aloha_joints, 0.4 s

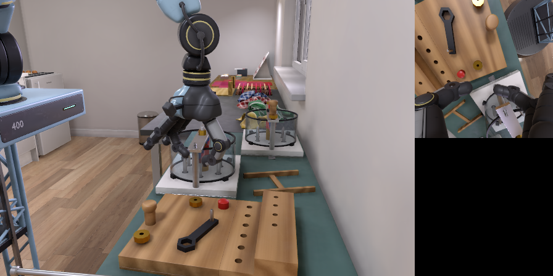R joints 22 29 27 124 -20 34 -135, 571 10 137, -5 3 -100, -89 45 6, 40, tips 0 -35 160, 30 124 157, 0 29 159, -30 120 161. Torso joints 528. Camera 731 -689 406, -18 94 -29, 98 18 -1
[0.393, 0.509, 0.467, 2.168, -0.345, 0.591, -2.349, 0.26, 0.000, -0.035, 0.160, 0.030, 0.124, 0.157, 0.000, 0.029, 0.159, -0.030, 0.120, 0.161, 0.528]

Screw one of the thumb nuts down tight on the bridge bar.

[0.385, 0.583, 0.411, 2.166, -0.387, 0.521, -2.315, 0.26, 0.000, -0.033, 0.158, 0.030, 0.124, 0.157, 0.000, 0.028, 0.159, -0.030, 0.124, 0.157, 0.528]
